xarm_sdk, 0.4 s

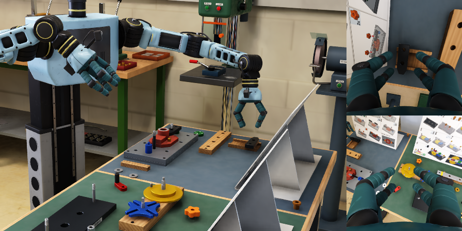R 511 -235 331, 56 49 -67, 66 -75 1, 34, tips 19 -25 131, 19 25 131, -19 25 131, -19 -26 131. L 560 390 98, 18 -13 -97, -90 -41 -11, 42, tips 19 29 131, 19 -29 131, -19 -29 131, -19 29 131. Base. Camera 1550 -1112 655, -65 71 -29, 73 68 3
right.set_servo_cartesian([510.5, -235.1, 331.0, 179.5, -48.2, 41.5])
right.set_gripper_position(255)
right.move_thumb(18.5, -24.7, 130.9)
right.move_index(18.6, 25.0, 131.3)
right.move_middle(-18.6, 25.3, 131.1)
right.move_ring(-18.6, -25.5, 131.0)
left.set_servo_cartesian([559.9, 389.5, 97.5, -173.5, -11.3, -66.6])
left.set_gripper_position(318)
left.move_thumb(18.5, 28.8, 131.0)
left.move_index(18.6, -29.1, 130.9)
left.move_middle(-18.6, -28.9, 130.5)
left.move_ring(-18.6, 28.7, 131.0)
base.move(0.0, 0.0, 0.0)

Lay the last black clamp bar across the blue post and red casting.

right.set_servo_cartesian([511.1, -235.8, 330.6, 179.6, -48.3, 41.5])
right.set_gripper_position(254)
right.move_thumb(18.5, -25.1, 130.6)
right.move_index(18.6, 24.6, 131.0)
right.move_middle(-18.6, 25.2, 131.2)
right.move_ring(-18.6, -25.4, 130.9)
left.set_servo_cartesian([569.1, 409.3, 63.5, -179.9, -0.1, -71.0])
left.set_gripper_position(322)
left.move_thumb(18.5, 28.3, 130.6)
left.move_middle(-18.6, -28.7, 130.5)
left.move_ring(-18.6, 28.7, 130.5)
